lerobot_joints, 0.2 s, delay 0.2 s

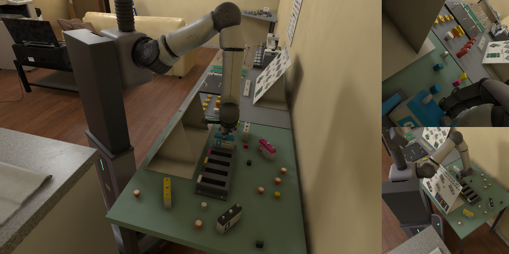R joints 143 42 -64 121 -104 57 5, 213 -400 901, 1 0 -100, 85 53 1, 17, tips 13 23 104, 20 53 105, 5 53 105, -9 36 47. Torso joints 828. Base. Camera -425 -857 1465, 58 60 -56, 73 -69 2
{"j1.pos": 143.4, "j2.pos": 41.6, "j3.pos": -64.5, "j4.pos": 120.7, "j5.pos": -104.3, "j6.pos": 57.0, "j7.pos": 5.1, "grip.pos": 21, "thumb_x.pos": 12.9, "thumb_y.pos": 23.5, "thumb_z.pos": 104.0, "index_x.pos": 19.5, "index_y.pos": 53.2, "index_z.pos": 105.0, "middle_x.pos": 4.7, "middle_y.pos": 52.8, "middle_z.pos": 105.3, "ring_x.pos": -9.0, "ring_y.pos": 35.7, "ring_z.pos": 46.9, "t1.pos": 827.9, "forward.pos": 0.0, "left.pos": 0.0, "turn_left.pos": 0.0}

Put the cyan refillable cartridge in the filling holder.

{"j1.pos": 141.7, "j2.pos": 45.6, "j3.pos": -61.9, "j4.pos": 118.5, "j5.pos": -103.2, "j6.pos": 55.2, "j7.pos": 3.4, "grip.pos": 2, "thumb_x.pos": 14.0, "thumb_y.pos": 41.1, "thumb_z.pos": 98.4, "index_x.pos": 18.6, "index_y.pos": 45.3, "index_z.pos": 102.3, "middle_x.pos": 4.5, "middle_y.pos": 44.6, "middle_z.pos": 101.5, "ring_x.pos": -9.0, "ring_y.pos": 35.8, "ring_z.pos": 46.8, "t1.pos": 827.9, "forward.pos": 0.0, "left.pos": -0.1, "turn_left.pos": 0.0}
